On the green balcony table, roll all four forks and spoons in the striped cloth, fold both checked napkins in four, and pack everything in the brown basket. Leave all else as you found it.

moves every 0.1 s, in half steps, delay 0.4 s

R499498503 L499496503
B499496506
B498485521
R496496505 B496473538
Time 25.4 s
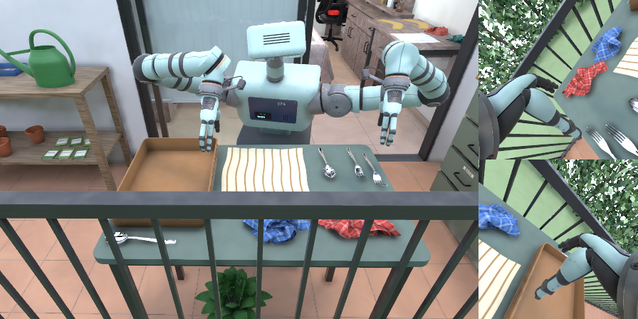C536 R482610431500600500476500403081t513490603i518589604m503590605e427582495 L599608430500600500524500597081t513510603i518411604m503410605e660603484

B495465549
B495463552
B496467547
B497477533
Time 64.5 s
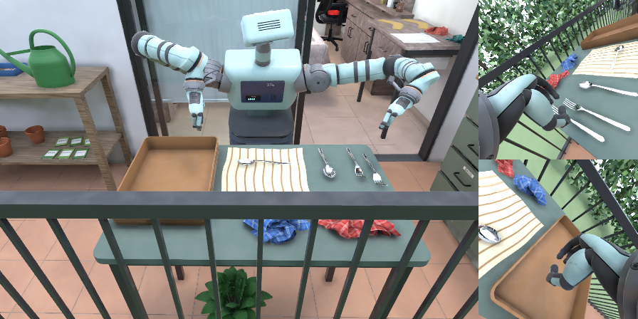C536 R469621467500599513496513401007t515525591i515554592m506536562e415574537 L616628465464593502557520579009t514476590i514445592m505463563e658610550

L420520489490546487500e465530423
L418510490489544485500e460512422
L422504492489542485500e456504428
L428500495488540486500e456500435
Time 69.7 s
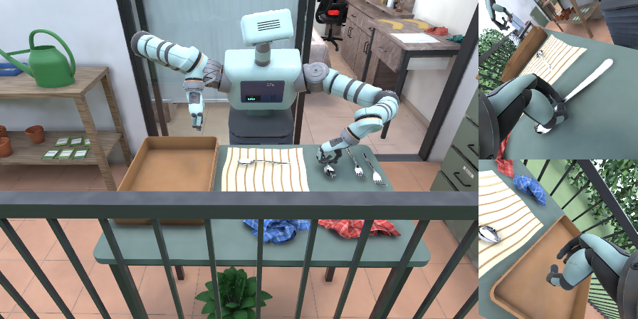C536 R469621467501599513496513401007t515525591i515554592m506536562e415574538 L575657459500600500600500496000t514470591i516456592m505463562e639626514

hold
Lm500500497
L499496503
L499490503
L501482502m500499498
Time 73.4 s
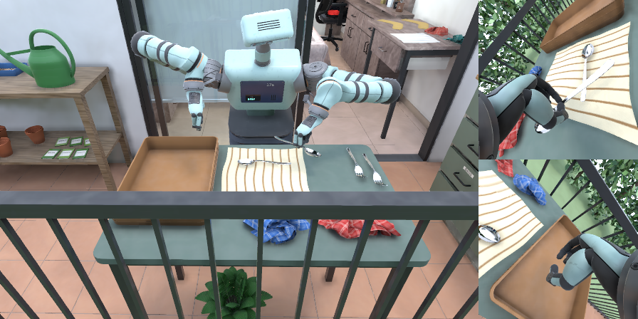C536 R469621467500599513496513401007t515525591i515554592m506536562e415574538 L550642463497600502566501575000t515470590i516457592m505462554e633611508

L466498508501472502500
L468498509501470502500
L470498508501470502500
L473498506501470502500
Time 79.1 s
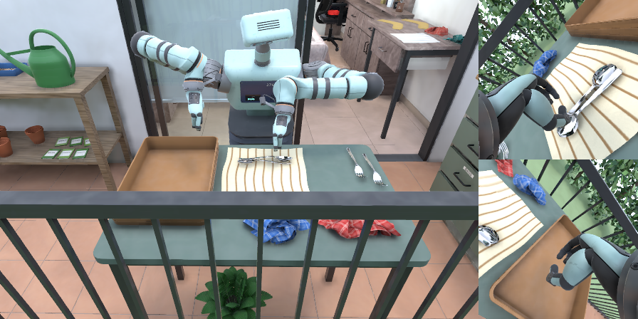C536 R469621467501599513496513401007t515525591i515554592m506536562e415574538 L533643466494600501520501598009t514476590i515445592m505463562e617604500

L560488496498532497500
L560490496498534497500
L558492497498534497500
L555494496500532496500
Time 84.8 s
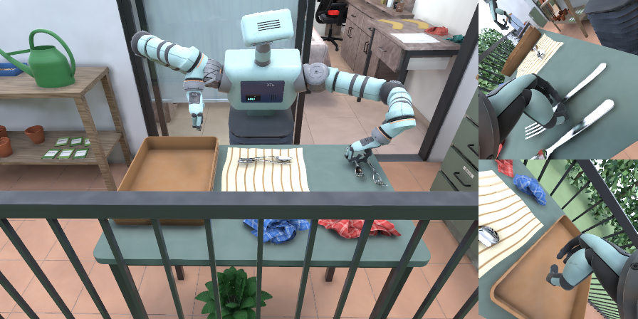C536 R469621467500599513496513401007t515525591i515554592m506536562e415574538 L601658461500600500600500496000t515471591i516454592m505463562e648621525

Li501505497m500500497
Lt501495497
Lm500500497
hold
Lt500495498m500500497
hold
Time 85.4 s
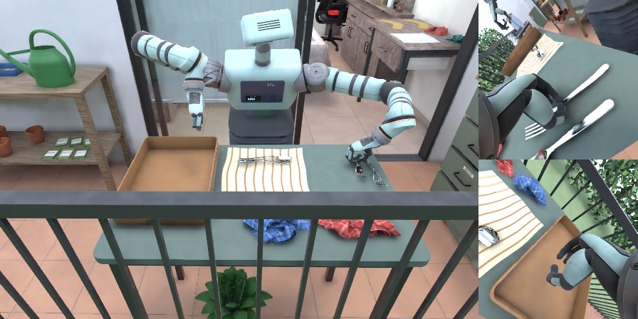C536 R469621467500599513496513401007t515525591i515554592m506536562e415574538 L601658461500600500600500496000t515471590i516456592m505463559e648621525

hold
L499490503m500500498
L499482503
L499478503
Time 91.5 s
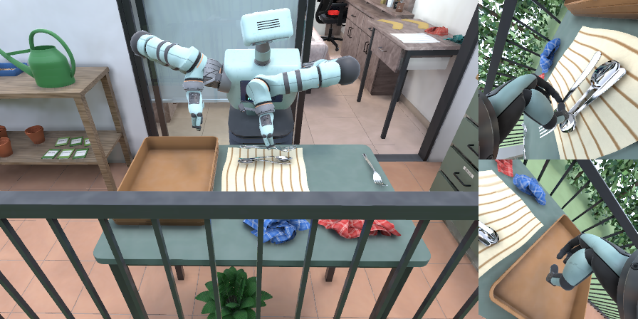C536 R468621467501599513496513401007t515525591i515554592m506536562e415573538 L526645467523597502494500600000t515470591i516455592m506462554e588588497

L501502502
hold
hold
hold
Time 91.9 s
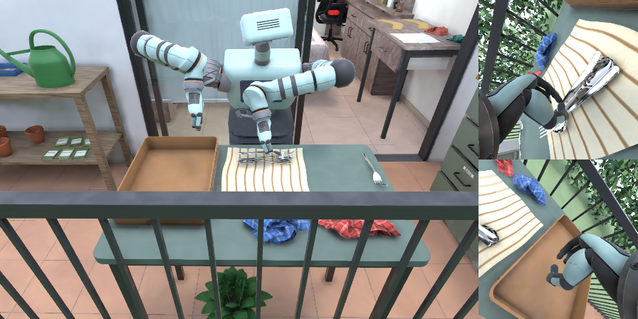C536 R468621467501599513496513401007t515525591i515554592m506536562e415573538 L525650467524597503490500600000t515470591i516455592m506462554e585589496

hold
L504496502
hold
L504496502
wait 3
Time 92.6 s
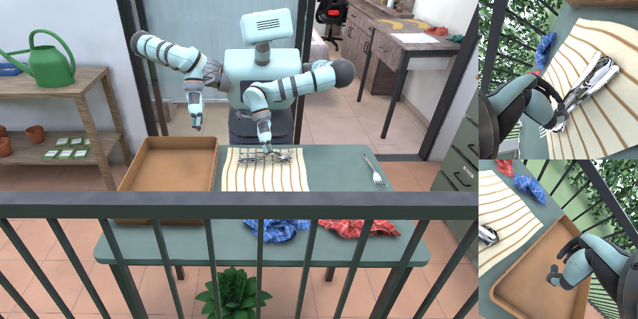C536 R468621467501599513496513401007t515525591i515554592m506536562e415573538 L525650467524597503490500600000t515470591i516455592m506462554e586589496

L501504502
L501512502
L501514502
L500510500499500503500
L501506502
L504504502t500496498i500503498
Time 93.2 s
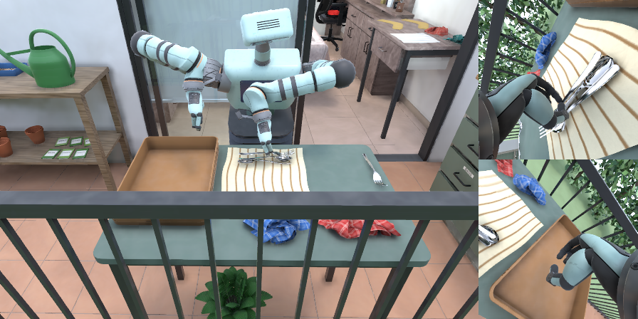C536 R468621467501599513496513401007t515525591i515554592m506536562e415573538 L525650467524597503490500600000t515470591i516455592m506462554e586590496

Lt500499499i500501499
L501498502t500501500i500499500
Lt500502500i500499500
L501496502t500503500i500497500
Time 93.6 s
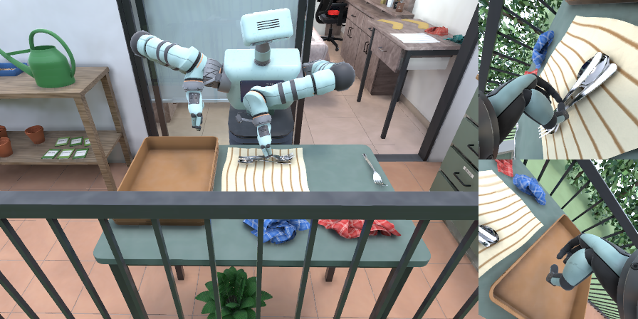C536 R468621467501599513496513401007t515525591i515554592m506536562e415573538 L525654467523597503490500600000t515470591i516455592m506462554e586592495

Lt500502500i500494500m500501504
L501496502498500501500t499500500m500500505
Li499497500m500500505
Lt500501500i499498500m500500504
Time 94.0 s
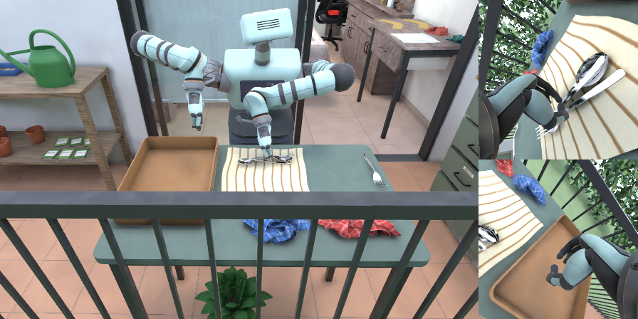C536 R468621467501599513496513401007t515525591i515554592m506536562e415573538 L525654467523597503490500600000t515471591i516455592m506462554e586592495

Lt500504500i499496500
Lm500501502
hold
Lt500501500
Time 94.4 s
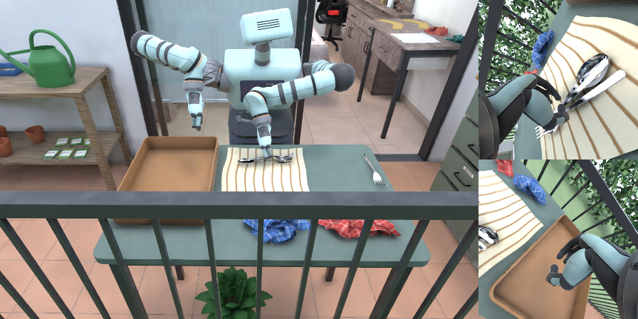C536 R468621467501599513496513401007t515525591i515554592m506536562e415573538 L525654467523597502490500600004t514472591i515449592m506463559e586592495

hold
hold
hold
L504484502
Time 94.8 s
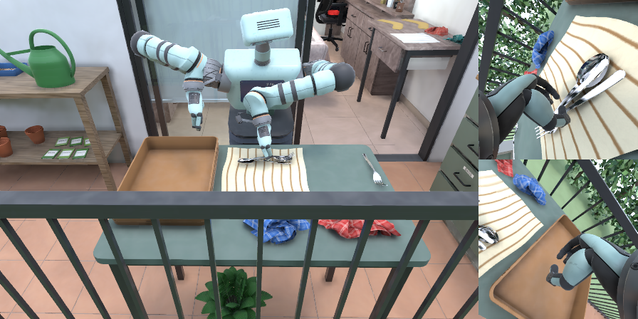C536 R468621467501599513496513401007t515525591i515554592m506536562e415573538 L525654467523597502490500600009t514476591i515446592m506464562e586592495

L504470502
L502466503
L502468503
L501474502
L503478501500502500500
L509480499501514502500
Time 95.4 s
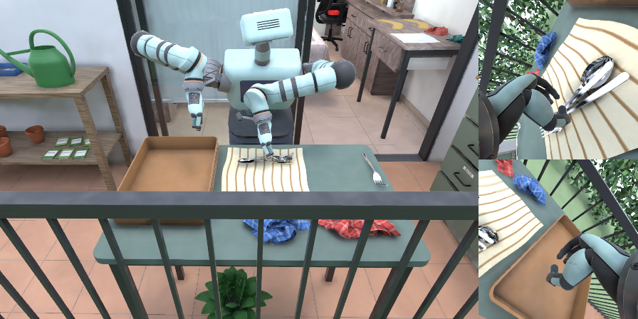C536 R468621467501599513496513401007t515525591i515554592m506536562e415573538 L525649467523597502490500600009t514476591i515446592m506464562e586589496

L518482499502526503500e552528493
L530484499501532506500
L541486495501532506500
L549484493503532505500
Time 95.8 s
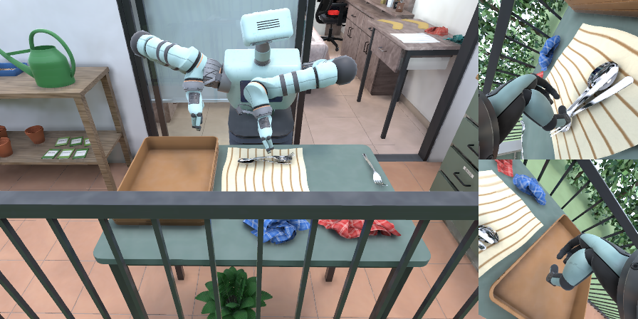C536 R468621467501599513496513401007t515525591i515554592m506536562e415573538 L526645467522597501495500600009t514476591i515446592m506464562e589587497

L558486492503532505500
L566488490500532504500
L570488490500532504500
L572490489503530505500
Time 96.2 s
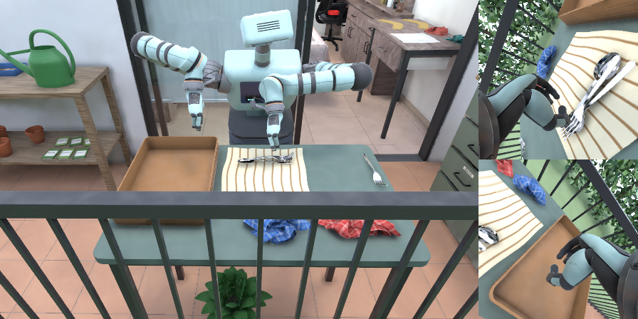C536 R469621467501599513496513401007t515525591i515554592m506536562e415574538 L534642465518598498520498598009t514476591i515446592m506464562e605594497

L574492488503532505500
L574492488502532503500
L574492488502532503500
L567494489503532505500
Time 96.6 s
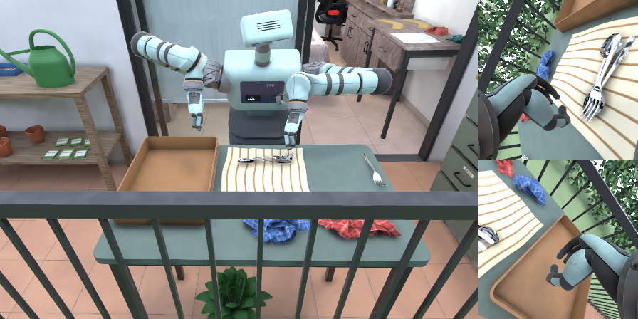C536 R469621467501599513496513401007t515525591i515554592m506536562e415574538 L549640462513599495543499590009t514476591i515446592m506464562e625601505

L563496489503532505500
L560496488502532503500
L557498490501530502500
L555500491502530499500
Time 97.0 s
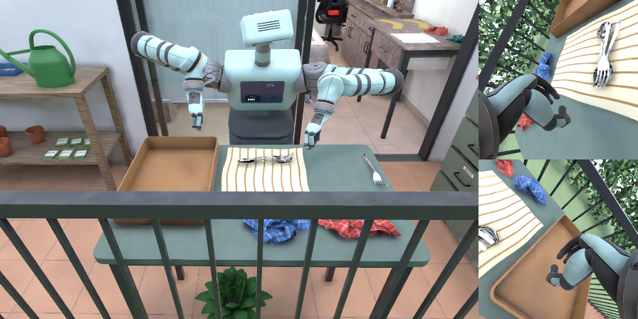C536 R469621467501599513496513401007t515525591i515554592m506536562e415574538 L564639459508600495564499577009t514476591i515446592m506464562e640606516

L554500490502530499500
L554502490503532501500
L555504491504532500500
L555504491503530501500
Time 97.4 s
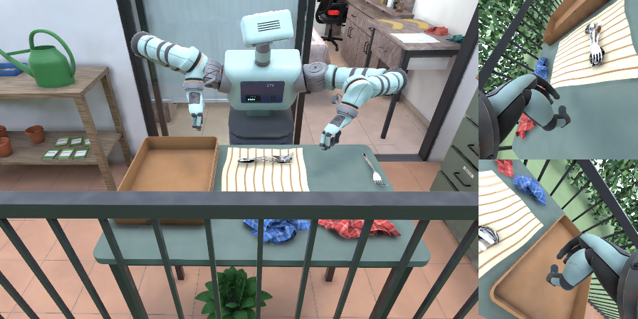C536 R469621467501599513496513401007t515525591i515554592m506536562e415574537 L577639456504600495580500560009t514476591i515446592m506464562e645608523

L555506491503530501500
L555506491502530499500
L554508490502530499500
L554508490504530500500
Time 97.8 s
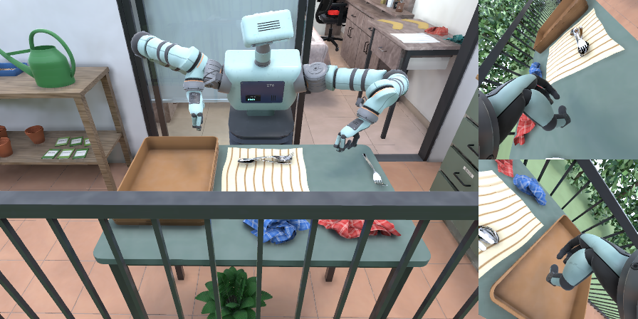C536 R469621467501599513496513401007t515525591i515554592m506536562e415574537 L590640454502600496592500539009t514476591i515446592m506464562e647611524

L552508491504530500500
L552510491502530499500
L551512492502526499500
L530506496502516499500
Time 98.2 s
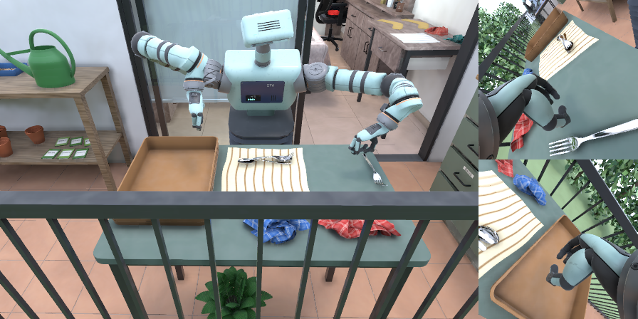C536 R469621467501599513496513401007t515525591i515554592m506536562e415574538 L602642451500600498599500516009t514476591i515446592m506464562e645613521

hold
hold
hold
hold
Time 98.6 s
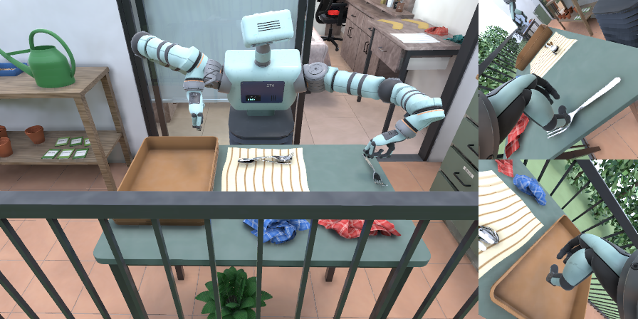C536 R469621467500599513496513401007t515525591i515554592m506536562e415574538 L612645449499600500600501498009t514476591i515446592m506464562e642615517

hold
L497496502
hold
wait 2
L500510504
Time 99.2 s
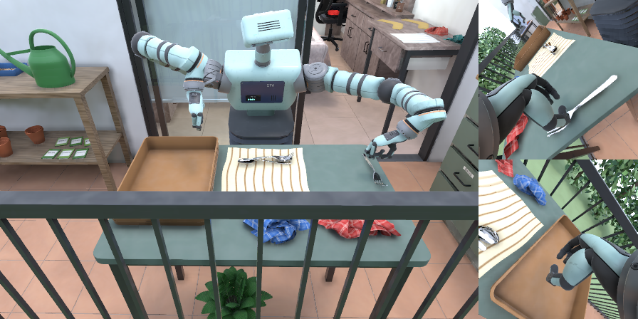C536 R469621467500599513496513401007t515525591i515554592m506536562e415574538 L612645449500600500600500497009t514476591i515446592m506464562e641615516

L500522504
L500524504
L500522504
L499520503
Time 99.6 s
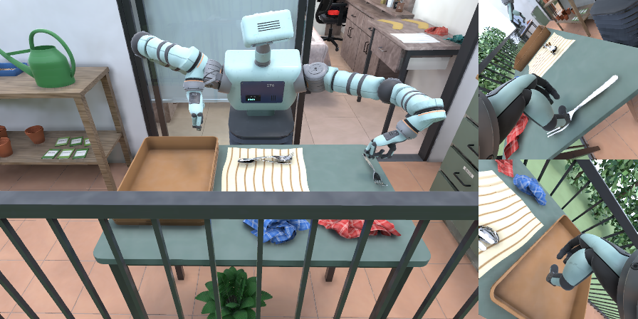C536 R469621467501599513496513401007t515525591i515554592m506536562e415574538 L612646449500600500600500497009t514476591i515446592m506464562e642616517

L499518503
L499514503
L499512503
L499512503
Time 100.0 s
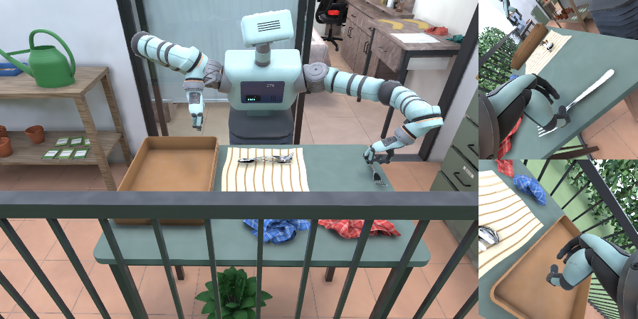C536 R469621467500599513496513401007t515525591i515554592m506536562e415574538 L612652449500600500600500497009t514476591i515446592m506464562e642618517

L499510503
L499506503
L499504503
hold
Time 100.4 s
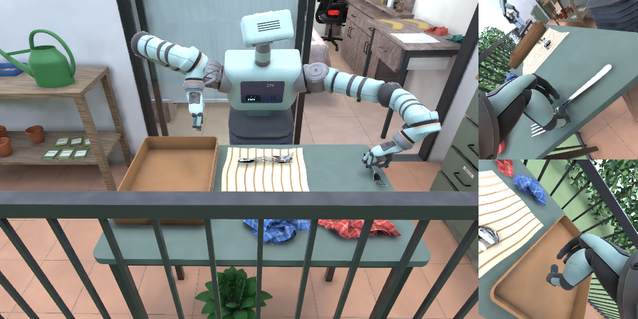C536 R469621467500599513496513401007t515525591i515554592m506536562e415574538 L612656449500600500600500497009t514476591i515446592m506464562e643620518

hold
hold
Lt500495500i500506500
hold
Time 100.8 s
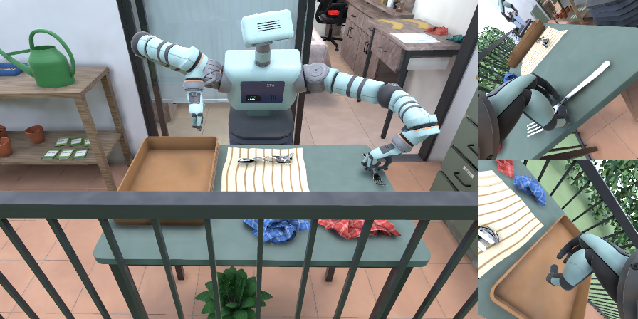C536 R469621467500599513496513401007t515525591i515554592m506536562e415574538 L612658449500600500600500497009t514476591i515446592m506464562e643621518

Li501506500
Li501506499
Lt500499500i501506499
Lt500498500i501505499
Lt500497500
Lt500500499i500501500
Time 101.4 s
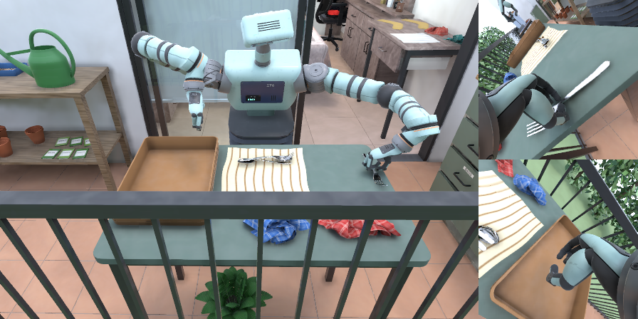C536 R469621467500599513496513401007t515525591i515554592m506536562e415574538 L612657449500600500600500497001t515472591i515452592m506464562e643621518

Lt500498498i500503498m500500499
Lt500497498i500504498m500500497
Lt501495498i501504498
Lm500500497
Lm500500497
hold
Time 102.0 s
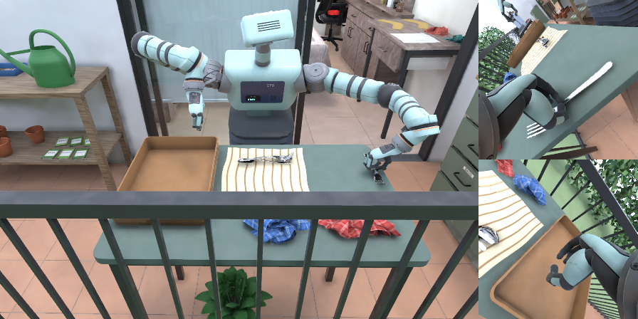C536 R469621467500599513496513401007t515525591i515554592m506536562e415574538 L612658449500600500600500497000t514471591i516456592m506464561e643621518

Lm500500497
L499494503
L499488503
L498482501
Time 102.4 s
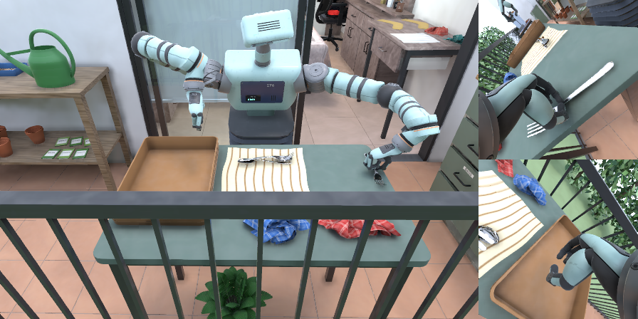C536 R469621467500599513496513401007t515525591i515554592m506536562e415574538 L612657449500600500600500497000t515471591i517456592m506464557e643621518

L498480501m500499499
L498478504
L498478504
L498478504e494488494
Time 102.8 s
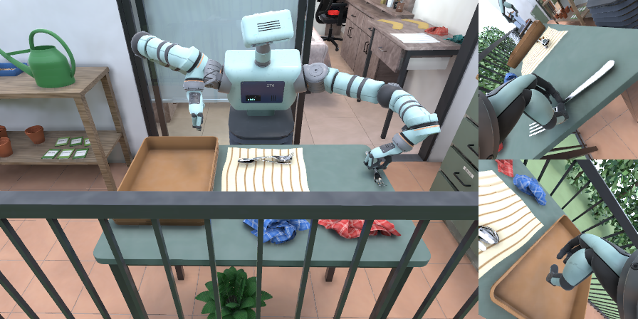C536 R469621467500599513496513401007t515525591i515554592m506536562e415574538 L612656449500600500600500497000t515471591i517456592m506464555e643620518

L493478504500496500500
L487478505500492500500
L482476508500492500500
L477474509500492500500
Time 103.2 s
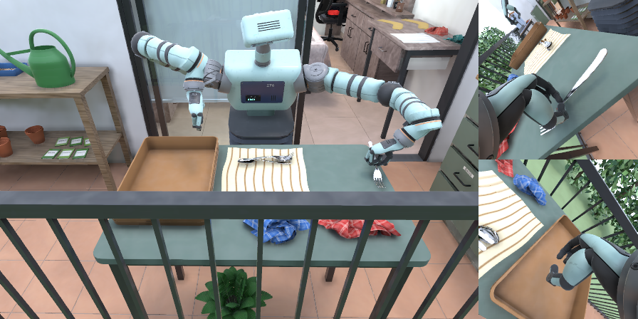C536 R469621467500599513496513401007t515525591i515554592m506536562e415574538 L612652449500600500600500498000t515471591i517456592m506463554e643618518

L473474509498492501500
L477480509
L490490506500498500500
hold
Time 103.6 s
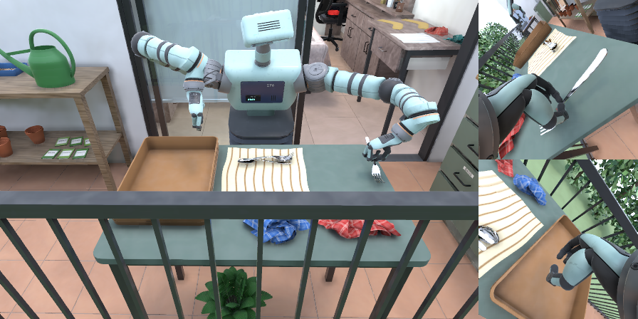C536 R469621467500599513496513401007t515525591i515554592m506536562e415574538 L609647450500600500600500504000t515471591i517456592m506463554e644615519

hold
L482486508497490499500
L464476514495478499500
L456474516495474499500
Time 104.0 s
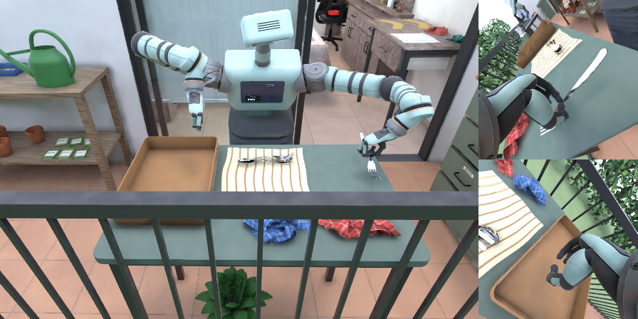C536 R469621467500599513496513401007t515525591i515554592m506536562e415574538 L606645451500600500600500506000t515471591i517456592m506463554e644614520

L455474514496474500500
L454476513496474500500
L454480513495474499500
L455482514495474499500
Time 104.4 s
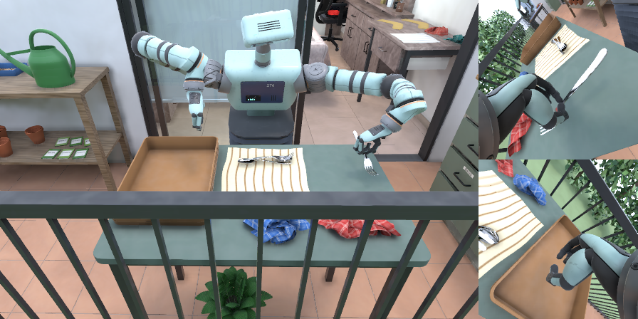C536 R469621467500599513496513401007t515525591i515554592m506536562e415574538 L599642453502600497598499519000t515471591i517456592m506463554e646612523

L455482514495474499500
L454486513495474499500
L454492513495474499500
L450494513495472499500
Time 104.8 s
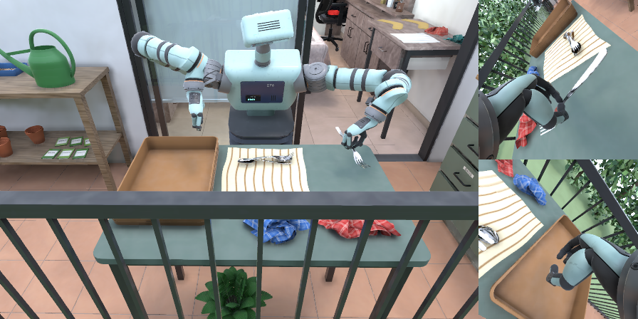C536 R469621467500599513496513401007t515525591i515554592m506536562e415574537 L590638455504600494592499539000t515470591i517456592m506463554e648609526

L447496512496472498500
L444498511497472495500
L442498512497470495500
L438496513497470495500
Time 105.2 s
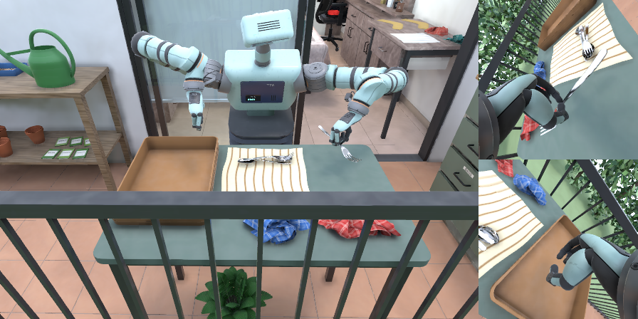C536 R469621467500599513496513401007t515525591i515554592m506536562e415574537 L579636458507599491582499557000t515471591i517456592m506463554e646607524

L435496512497470495500
L435498512496470493500
L436498514496472493500
L438498513497472495500
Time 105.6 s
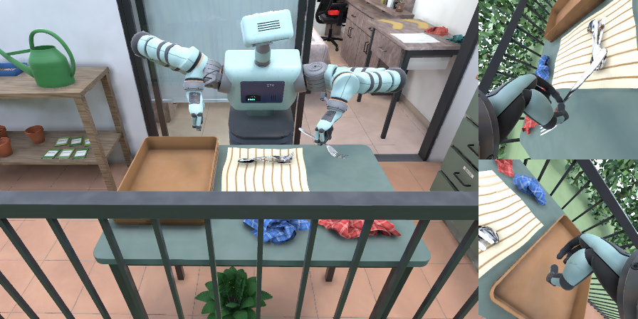C536 R469621467500599513496513401007t515525591i515554592m506536562e415574537 L566637460513599491567498574000t515470591i517456592m506463554e640605517

L437500511497470495500
L439500510495470496500
L442500512495470496500
L447500512497470495500
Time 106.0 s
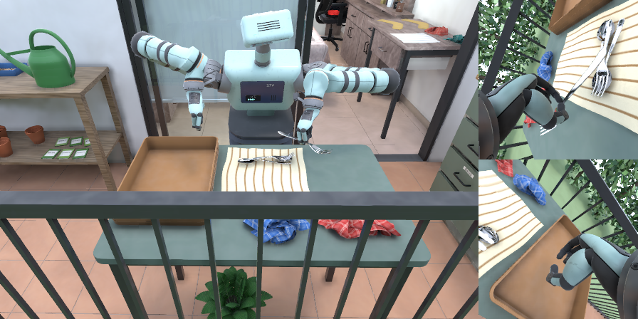C536 R469621467500599513496513401007t515525591i515554592m506536562e415574537 L554637462520598492551497586000t515470591i517456592m506463554e630602508

L452500509497472495500
L458500508497472495500
L464500509497470495500
L472500507496470493500
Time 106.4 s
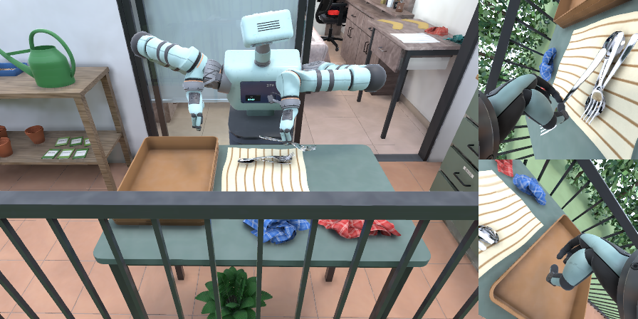C536 R469621467501599513496513401007t515525591i515554592m506536562e415574538 L540638464526596495527497596000t515470591i517456592m506463554e609593499

L478502506496474493500
L483504507496482498500
L488508507500488500500
L491512505500492500500
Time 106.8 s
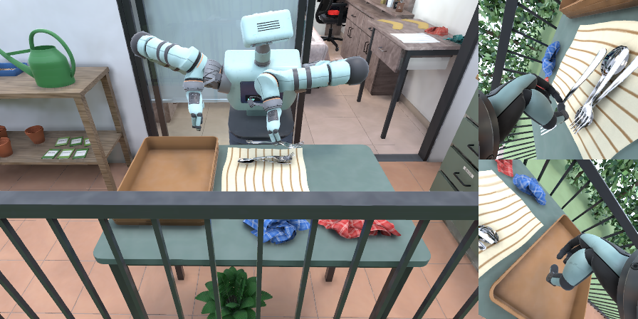C536 R468621467501599513496513401007t515525591i515554592m506536562e415574538 L531639466532595500505499600000t515470591i517456592m506463554e593586498

L491516505499494498500
L493518504500494500500
L496522505500494500500
L498524504500494500500
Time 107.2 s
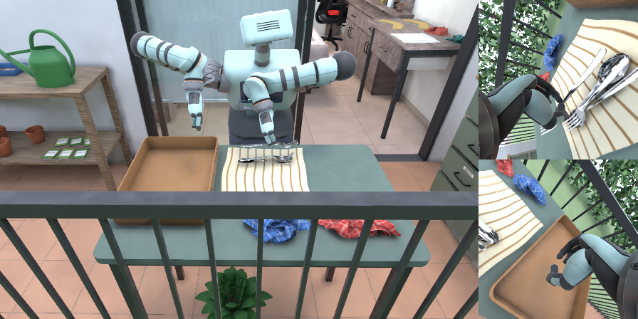C536 R468621467501599513496513401007t515525591i515554592m506536562e415574538 L528641467533594502493500600000t515470591i517456592m506463554e585584498

L498522504500494500500
L499512503
hold
L502498503500500500500
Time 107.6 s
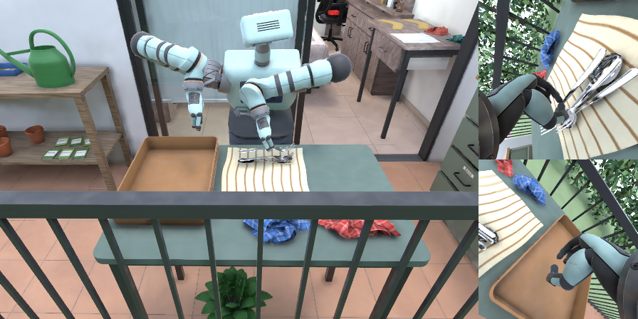C536 R468621467501599513496513401007t515525591i515554592m506536562e415574538 L526647467534594504489500599000t515470591i517456592m506463554e581586497

hold
hold
Li500505497
L503496501
L505496501
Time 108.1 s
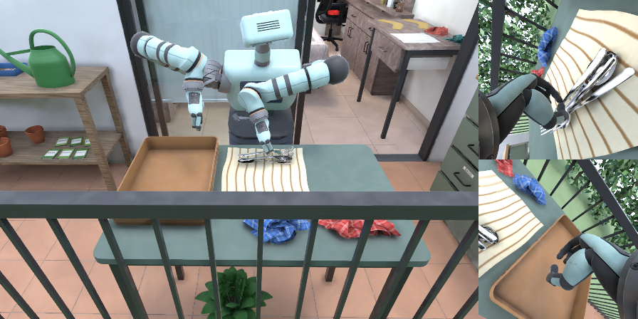C536 R468621467501599513496513401007t515525591i515554592m506536562e415574538 L526649467534594504487500599000t515470591i517456592m506463554e580586497

Lt500496499
hold
hold
hold
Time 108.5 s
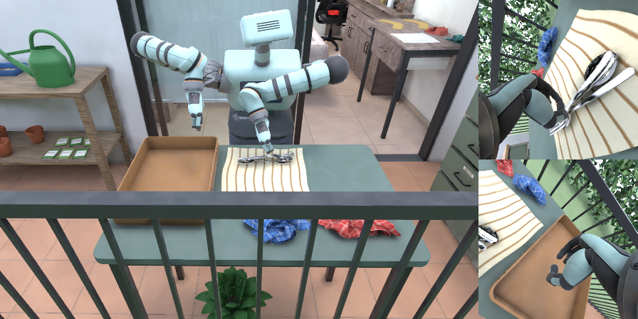C536 R468621467501599513496513401007t515525591i515554592m506536562e415574538 L527649467534594504487500599000t515468590i516459590m506463554e581586497

hold
L502494503
L506480503500502504500t500499500i500502500m500500501
L512464505499504510500
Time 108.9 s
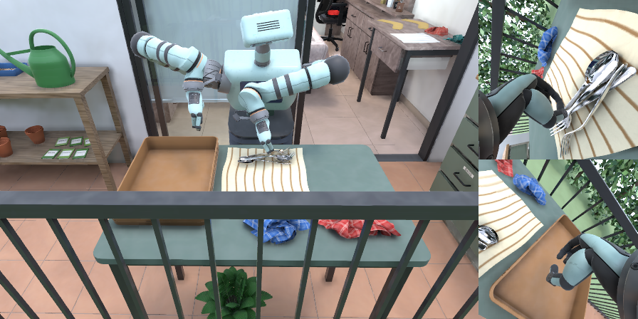C536 R468621467501599513496513401007t515525591i515554592m506536562e415574538 L527649467534594504487500599000t515467590i516459591m506463554e581586497

L518462508497504511500t500498499m500500502
L524468509498504513500
L528478512501506513500
L533486513502508515500m500500501
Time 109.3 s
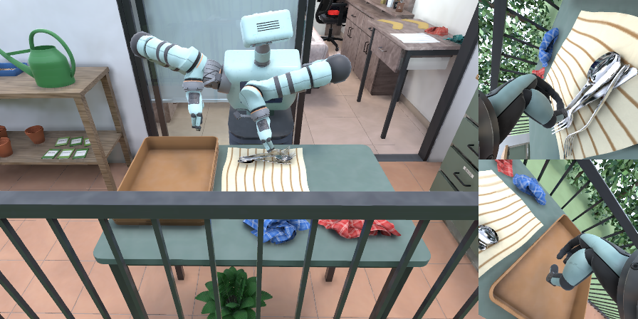C536 R468621467501599513496513401007t515525591i515554592m506536562e415574538 L527646467532595504488500599000t515468590i516458591m506463555e582586497

L538488517503508517500
L542490522505508516500i500501499
L549490525503508517500
L555492528503508517500
